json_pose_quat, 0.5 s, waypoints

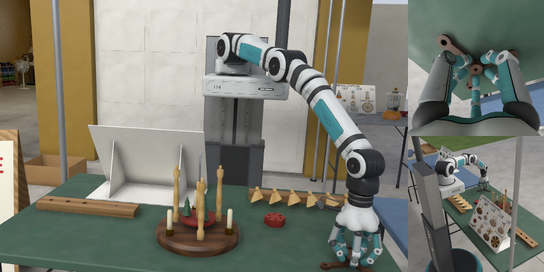R 645 374 25, 0 0 -100, -15 99 0, 38, tips 0 -26 147, 27 -8 147, 16 22 147, -16 22 147, -26 -8 147. Base. Camera 1560 106 529, -97 -14 -22, -15 99 3
{"arm": {"position": [0.645, 0.374, 0.025], "rotation": [0.001, 0.073, -0.997, 0.000], "gripper": 0.038, "thumb": [0.000, -0.026, 0.147], "index": [0.027, -0.008, 0.147], "middle": [0.016, 0.022, 0.147], "ring": [-0.016, 0.022, 0.147], "little": [-0.026, -0.008, 0.147]}, "base": [0.000, 0.000, 0.000]}

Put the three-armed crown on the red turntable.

{"arm": {"position": [0.645, 0.374, 0.024], "gripper": 0.021, "thumb": [0.000, -0.017, 0.147], "index": [0.018, -0.006, 0.147], "middle": [0.011, 0.015, 0.147], "ring": [-0.010, 0.015, 0.147], "little": [-0.015, -0.005, 0.147]}}
